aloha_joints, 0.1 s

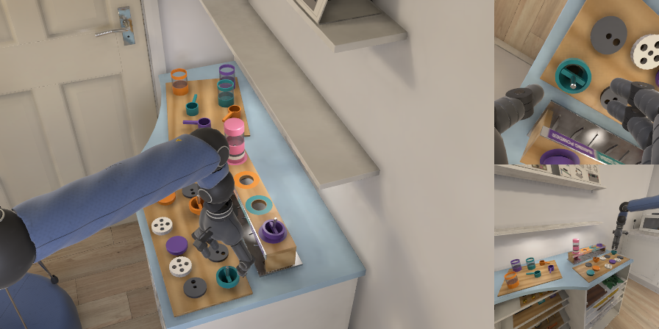R joints 125 73 -132 103 -75 8 4, 669 -613 104, 7 5 -100, -41 91 2, 78, tips 0 -51 176, 15 50 178, -15 50 178. Torso joints 640. Camera 363 -1403 1152, 31 68 -66, 90 -43 -1
[2.185, 1.271, -2.308, 1.800, -1.306, 0.141, 0.068, 0.51, 0.000, -0.051, 0.176, 0.015, 0.050, 0.178, -0.015, 0.050, 0.178, 0.640]

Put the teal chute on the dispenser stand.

[2.190, 1.265, -2.319, 1.795, -1.306, 0.148, 0.066, 0.50, 0.000, -0.049, 0.176, 0.015, 0.048, 0.178, -0.015, 0.048, 0.178, 0.640]
